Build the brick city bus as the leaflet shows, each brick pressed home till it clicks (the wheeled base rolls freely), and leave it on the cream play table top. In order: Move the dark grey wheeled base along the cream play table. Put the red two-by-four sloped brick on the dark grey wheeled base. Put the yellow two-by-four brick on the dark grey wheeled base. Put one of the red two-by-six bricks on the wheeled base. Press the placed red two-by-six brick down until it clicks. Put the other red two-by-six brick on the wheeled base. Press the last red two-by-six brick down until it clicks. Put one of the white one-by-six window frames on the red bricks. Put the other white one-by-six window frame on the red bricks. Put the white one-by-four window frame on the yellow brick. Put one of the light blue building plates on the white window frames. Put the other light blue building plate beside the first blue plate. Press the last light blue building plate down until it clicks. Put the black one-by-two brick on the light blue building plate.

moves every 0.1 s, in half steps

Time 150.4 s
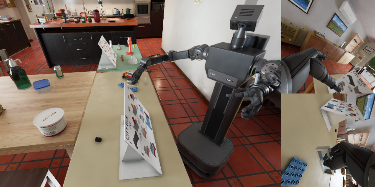C533 R484638504443582511481500402000t512534604i520544605m505542605r491536547l482535542e569605568 L590577357403523496496500600080t513510603i518411604m503411605r489410602l476412586e690609358

hold
hold
hold
R503494510
R504492525500502500500
R504486548500504500500
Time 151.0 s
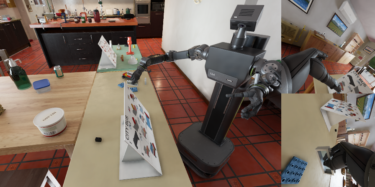C533 R484638506443582511481500402000t512534604i520544605m505542605r491536547l482535542e570605569 L589577357403523496496500600080t513510603i518411604m503411605r489410602l476412586e690609358

R505478572498508501500
R504470598498514501500
R507464618498518501500
R507462631497522502500
R508462635497524502500
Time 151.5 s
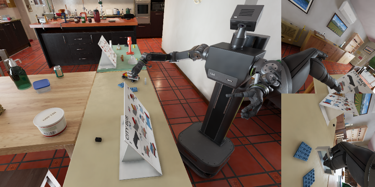C533 R484632525444582514472497404000t512534604i520544605m505542605r491536547l482535542e579609573 L590577357403523496496500600080t513510603i518411604m503411605r489410602l476412586e690609358

R506466636497526502500
R506470636498526501500
R506480639498526501500t501526486m498482488
R506494636498524501500
R506516624498520501500
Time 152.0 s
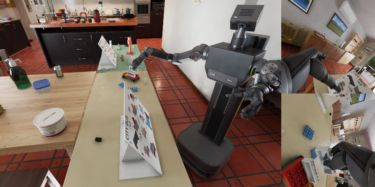C533 R485627554446581521456494410000t512534604i520544605m505542605r491536547l482535542e587613575 L589577357403523496496500600080t513510603i518411604m503411605r489410602l476412586e690609358

R505540602498518501500
R505554569498514501500
R505560539
R503550518
R502536506
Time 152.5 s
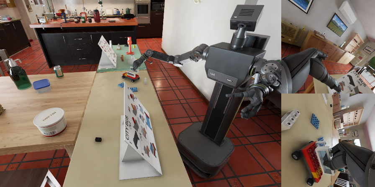C533 R486636568448582525448493415000t512534604i520544605m505542605r491536547l482535542e590618573 L589577357403523496496500600080t513510603i518411604m503411605r489410602l476412586e689609358

hold
R502508499
hold
hold
hold
R503502500
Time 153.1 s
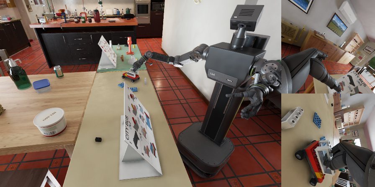C533 R485640568448581525448493415000t512534604i520544605m505542605r491536547l482535542e590619573 L589577357403523496496500600080t513510603i518411604m503411605r489410602l476412586e689609358

R503506500
R502508499
R502508499
R502506499502500499500
R503506500
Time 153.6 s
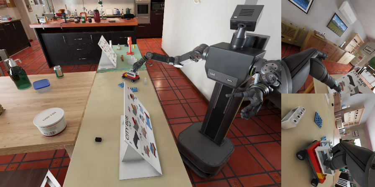C533 R485641568448582525448493415000t512534604i520544605m505542605r491536547l482535542e591619573 L589577357403523496496500600080t513510603i518411604m503411605r489410602l476412586e689609358

R503506500
R503506500
R502504499
R502502499
R503502500
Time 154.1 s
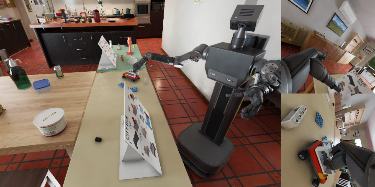C533 R485643568448582526448494415000t512534604i520544605m505542605r491536547l482535542e590619572 L590577357403523496496500600080t513510603i518411604m503411605r489410602l476412586e689609358

hold
hold
hold
R501506502
R501512502
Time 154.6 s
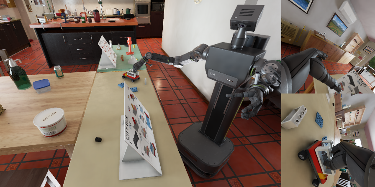C533 R486643568448582526448494415000t512534604i520544605m505542605r491536547l482535542e591619572 L590578357403523496496500600080t513510603i518411604m503411605r489410602l476412586e689609358

R501516502498500501500
R501520502t503527486i499493497m498482487e503502500
R501524502
R501526504
R501524504i499495498m498483488
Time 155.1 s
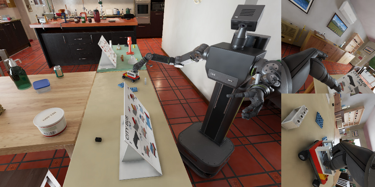C533 R486644568447581525448493415000t512534604i520543604m505542605r491536547l482535542e591620572 L590578356403523496496500600080t513510603i518411604m503411605r489410602l476412586e689609358

Rt505529484i497489494m498486491
hold
hold
hold
hold
hold
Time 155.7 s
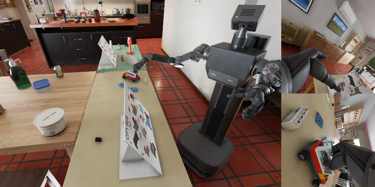C533 R486644567447581525448492415000t513534604i521543603m506542605r491536547l482535542e591620572 L590578356403523496496500600080t513510603i518411604m503411605r489410602l476412586e689609358

hold
R498526507498500497500
R498528507496500498500
R499530506494498499500
R500532507496498501500
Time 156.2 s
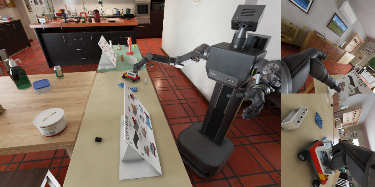C533 R486644567446581523448490415000t513533604i521542603m506542605r491536547l482535542e591620572 L590578356403523496496500600080t513510603i518411604m503411605r489410602l476412586e689609358

hold
R498532507
R498532507499500496500
Ri496491496
hold
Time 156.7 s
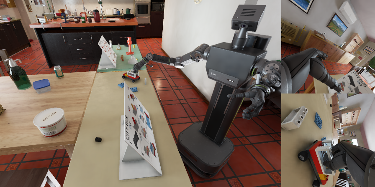C533 R486644567445581522449488415000t512534604i520543603m506542605r491536547l482535542e592621572 L591578356403523496496500600080t513510603i518411604m503411605r489410602l476412586e689609358

hold
hold
hold
Rt505527486i498490496m498487492
R498524507t502514494i499495498m499493496
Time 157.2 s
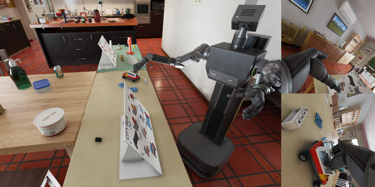C533 R486644568445581522449488415000t511534604i519543603m506542605r491536547l482535542e592621572 L591577356403523496496500600080t513510603i518411604m503411605r489410602l476412586e689609358

R498518507t500499500i501500500m501500500
R499512508i500501500m500501500
R502506509t500498500i500502500m500501500
R503502510t500499500i500503501m500502500
R504498509t500497500i501504501m500503500
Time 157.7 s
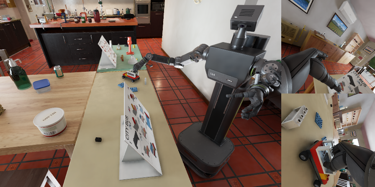C533 R486644568446581522449489415002t511531604i519546604m507546606r491536547l482535542e592621572 L590578356403523496496500600080t513510603i518411604m503411605r489410602l476412586e689609358

Rt501491500i501512501m500513499r500500502l500499503
Rt501488500i501517501m499516498r500500503l500499502
Ri501519501m499514499r500499503l500499505
R502496499i501509501m499505500r500498505l500499503
R502490499i500499501r500499503
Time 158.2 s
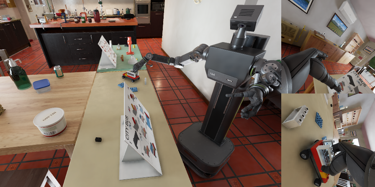C533 R486644569447582522448489415031t512520604i520565605m505561605r491534552l481533547e592620572 L589577357403523496496500600080t513510603i518411604m503411605r489410602l476412586e689609358

R502484499i500494500r500500503l501500501
R503470500r500500502l501500501
R503458500l501500501
R503454500l500500501
R502456499r500500501l500500501
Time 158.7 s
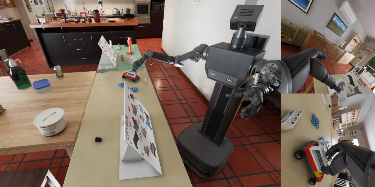C533 R486637569447582522448489415028t512519604i520559605m505560605r491534554l482533549e591618573 L589577357403523496496500600080t513510603i518411604m503411605r489410602l476412586e689609358

R500464500l500500501
R501476502
R503486500r500499501l501500501
hold
hold
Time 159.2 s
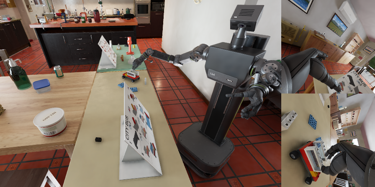C533 R486633569447582522448489415028t512519604i520559605m505560605r491534556l482533550e591617574 L589577357403523496496500600080t513510603i518411604m503411605r489410602l476412586e689609358

hold
R503488500t501496500i500504500m500504500
R504478499t501490500i500510500m500509500
R514458495501496502500t500485500i500515500m500514500
R527446487502492503500t500483500i500517500m500517500
R557452472506484505500t500485500i500513500m500514500
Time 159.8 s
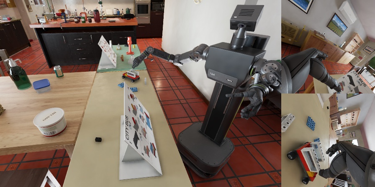C533 R488628568446581522450489414056t512505604i520574605m505574605r491534556l482533550e591616575 L589577357403523496496500600080t513510603i518411604m503411605r489410602l476412586e689609358

R583470457508476507500i500509500
R601494448509470508500i500504500m500504500
R607510446510466510500e587536492
R604524445510464510500e591532491
R601536445510464510500e596514497
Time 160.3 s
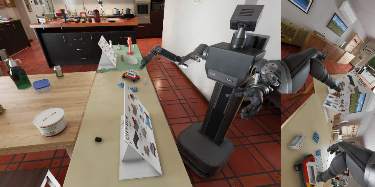C533 R506626558437576515469493405074t513496604i520583605m505583605r491533556l482533550e606622574 L589577357403523496496500600080t513510603i518411604m503411605r489410602l476412586e689609358

R596546444510464510500e596512494
R591556445509466508500
R572566450508470507500
R546574458506474505500
R513570470505482504500
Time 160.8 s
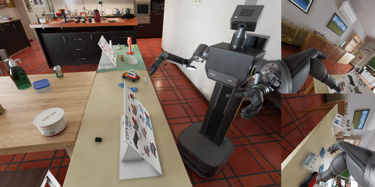C533 R522637547430571506491499400074t513496604i520583605m505583605r491533556l482533550e623626571 L590577357403523496496500600080t513510603i518411604m503411605r489410602l476412586e689609358

R486558485
R478542494
R480526500500498500500
R488514501
hold
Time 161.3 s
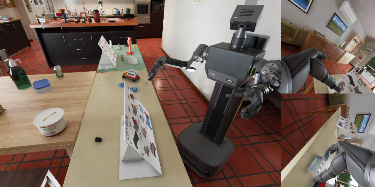C533 R519646545429571503496500400074t513496604i520583605m505583605r491533556l482533550e621629569 L589577357403523496496500600080t513510603i518411604m503411605r489410602l476412586e689609358

hold
hold
R498502501
R496506501
R488514501
R481520502
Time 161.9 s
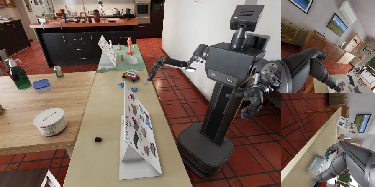C533 R518648546429571503496500400074t513496604i520583605m505583605r491533556l482533550e620629569 L590577357403523496496500600080t513510603i518411604m503411605r489410602l476412586e689609358

R476524501
R476524501
R478522501
R484518502
R488512501
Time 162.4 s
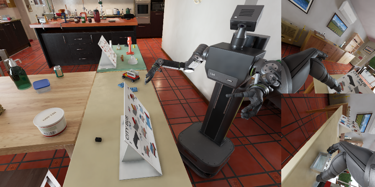C533 R513653546429571503496500400074t513496604i520583605m505583605r491533556l482533550e616630568 L589577357403523496496500600080t513510603i518411604m503411605r489410602l476412586e689609358

R493508500
hold
hold
hold
Rt500504500i500497500m500497500
Rt500507500i500495500m500495500
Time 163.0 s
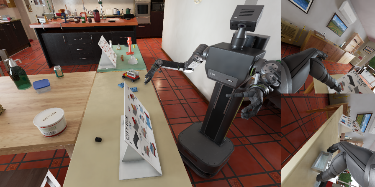C533 R512654546429571503496500400071t513498604i520581605m505581605r491533556l482533550e615630568 L590577357403523496496500600080t513510603i518411604m503411605r489410602l476412586e689609358

Ri500495500m500495500
Rt500506500i500495500m500495500
Rt500506500i500495500m500495500
Rt500502500i500495500m500495500
Rt500506500i500498500m500498500
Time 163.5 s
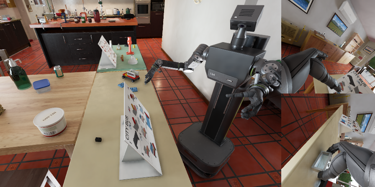C533 R512654546429571503496500400061t513502604i520575605m505576605r491533556l482533550e615630568 L590577357403523496496500600080t513510603i518411604m503411605r489410602l476412586e689609358

Rt500515500i499495501m500495500r500500498l500500499
Rt501524498i499492500m500492499l500500498
Rt501524498i499489500m500490499r500500497
Rt501523498i499488500m500488499l501500498
Rr500500498l501500498
Rr500500498
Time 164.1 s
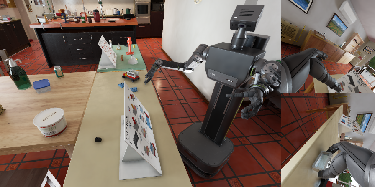C533 R512654546429571503496500400058t513505604i520576605m506576605r491533553l482533548e615630568 L590577357403523496496500600080t513510603i518411604m503411605r489410602l476412586e689609358

Rr500500498l500500498
R501498502
R501488502r500500498l500500498
R503476500
R501452502500502500500r500501498l500501498
R498428501500506500500
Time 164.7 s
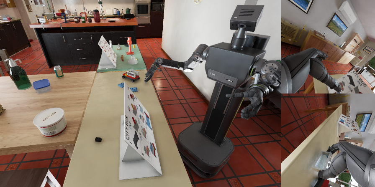C533 R512649546429571504495500400058t513505604i520576605m506576605r492534549l482534544e614630569 L589577357403523496496500600080t513510603i518411604m503411605r489410602l476412586e689609358

R486404508500512500500
R472390516500518500500r500501499l500501499
R455388530500524500500
R441394538500530500500
R427408546498534501500
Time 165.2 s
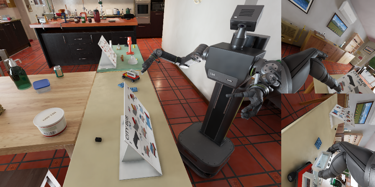C533 R504628551431571514480500402058t513505604i520576605m506576605r492535548l482535543e606622574 L590577357403523496496500600080t513510603i518411604m503411605r489410602l476412586e689609358

R419420552498536501500r500501499
R413436557500538503500
R408448561501538502500
R402466563501538502500
R399484565501538502500e428444502
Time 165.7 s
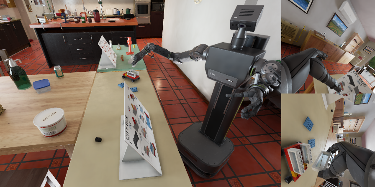C533 R484617564437571531455500411058t513505604i520576605m506576605r492536547l482535543e590613576 L589577357403523496496500600080t513510603i518411604m503411605r489410602l476412586e689609358

R401514565501536502500
R408542561501534502500
R431568548501528502500
R454584532501522502500
R479584519
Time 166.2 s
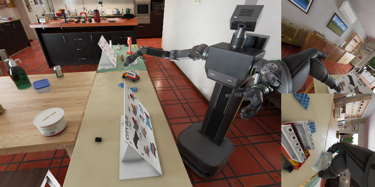C533 R469625574445572543438499421058t513505604i520576605m506576605r492536547l482535543e579605575 L589577357403523496496500600080t513510603i518411604m503411605r489410602l476412586e689609358

R493576508
R500556503
R503540500
hold
hold
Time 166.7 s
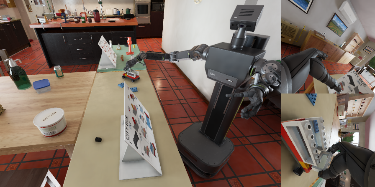C533 R468637575445571545436499423058t513505604i520576605m506576605r492536547l482535543e579608573 L589577357403523496496500600080t513510603i518411604m503411605r489410602l476412586e689609358

hold
hold
R503502500503502500500
R506506501
R506508501504500502500
R506508501
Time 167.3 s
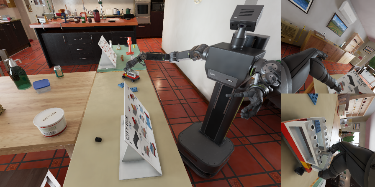C533 R468638575446570546436500423058t513505604i520576605m506576605r492536547l482535543e579609573 L589577357403523496496500600080t513510603i518411604m503411605r489410602l476412586e689609358

R504508499
R504506499
R503506500
R503504500t502523498i500488500m499489499
R502504499
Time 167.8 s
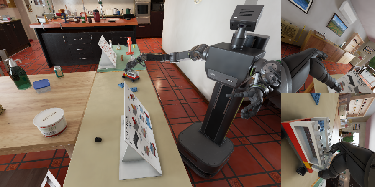C533 R468640575445570546436501423058t513505604i520576605m505576605r492536547l482535543e580610573 L589577357403523496496500600080t513510603i518411604m503411605r489410602l476412586e689609358

R502504499
hold
hold
hold
R501504502t503528496i499486500m500486498
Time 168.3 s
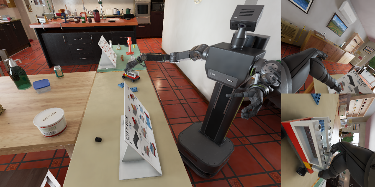C533 R468640575445569546436500423058t512505604i520576605m505576605r492536547l482535543e580610573 L590577357403523496496500600080t513510603i518411604m503411605r489410602l476412586e689609358

R501508502t503529496
R501512502i499485500
R503514500t504530496
R501516502
R502518503
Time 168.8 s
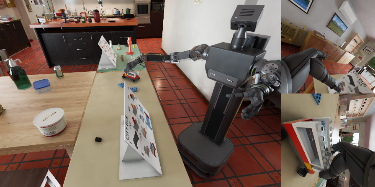C533 R468641574445569546436500423058t511505604i519575606m505575605r492536547l482535543e580610573 L590578357403523496496500600080t513510603i518411604m503411605r489410602l476412586e689609358

hold
hold
Rt507530495m500486498
hold
hold
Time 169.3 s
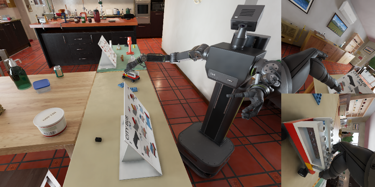C533 R469642574444569546436500423058t511505604i519575606m504575605r492536547l482535543e580611573 L590578356403523496496500600080t513510603i518411604m503411605r489410602l476412586e689609358

R500510503t503515499i500493500m500493499
R500506503t499500500i500499500m501500500
R500504503t500499500i500501500m500501500
R500500503t501499500i500502500m500502500
R501494502t501499500i500502500m500502500
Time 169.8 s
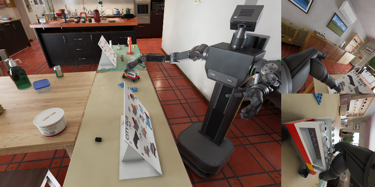C533 R468643575445570546436501423062t510502604i519577605m504577605r492536547l482535543e580611573 L589578357403523496496500600080t513510603i518411604m503411605r489410602l476412586e689609358

R504490502t501498500i500503500m500503500
R503486500t501493500i500506500m501506500r500500501l500500502
R503482500t502494500i501505500m501504500r500498505l500499503
R502474499t502497500i501502500l500498505
R503470500r500499503
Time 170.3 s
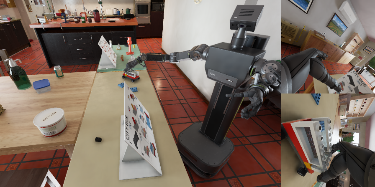C533 R468640575445570546436501423074t512496604i519583605m505582605r492534551l482534546e580610573 L589577357403523496496500600080t513510603i518411604m503411605r489410602l476412586e689609358

R503472500r500500502l500500503
R503478500r500500502l501500501
R502486499l501500501
Rr500500502l500500501
Rr500500502l500500501
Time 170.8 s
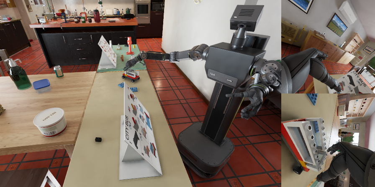C533 R468636575445570546436501423073t512497604i520582606m505582605r492534554l482533549e580609574 L589577357403523496496500600080t513510603i518411604m503411605r489410602l476412586e689609358

Rl500500501
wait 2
Rm500499500
Rt500498501i498502500m500490500
Rt501496500i496505499m499466486
Rt500494499i494506498m500460470
Rm501467460
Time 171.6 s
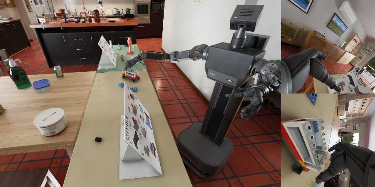C533 R468636575445570546436501423061t513492604i515587604m504545585r492534555l482533550e580609574 L589577357403523496496500600080t513510603i518411604m503411605r489410602l476412586e689609358

Ri497503499
hold
Rm500499495
hold
R506494498t500510501i499494502
R511488494t500515501i499489501
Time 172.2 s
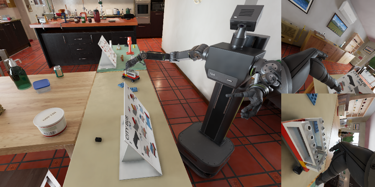C533 R468636575445570546436501423058t512492604i513588604m505536562r492534555l482533550e580609574 L589577357403523496496500600080t513510603i518411604m503411605r489410602l476412586e689609358

R516476488498502501500i500489501
R522462483496508501500t500505500i500489500
R523452477487514500500t500503500i500495500
R519446475480522500500t500504500e505498504
R514448472473528501500t500502500i500498500
